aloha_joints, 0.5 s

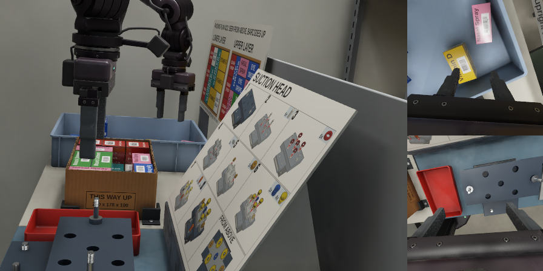R joints 109 73 -117 113 -79 1 129, 408 -348 220, 0 0 -100, 0 -100 0, 110. L joints 95 45 -121 78 -64 9 5, 542 321 139, 0 0 -100, 87 -50 0, 54. Torso joints 833. Base. Camera 491 -1118 409, 10 97 -22, 99 -8 9
[1.661, 0.777, -2.109, 1.356, -1.113, 0.155, 0.080, 0.49, 1.899, 1.273, -2.050, 1.977, -1.381, 0.021, 2.255, 1.00, 0.833, 0.000, 0.000, 0.000]

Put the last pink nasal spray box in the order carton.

[1.581, 0.670, -2.156, 1.013, -1.059, 0.293, 0.134, 0.49, 1.909, 1.278, -2.045, 1.984, -1.393, 0.027, 2.257, 1.00, 0.829, 0.000, 0.000, 0.000]
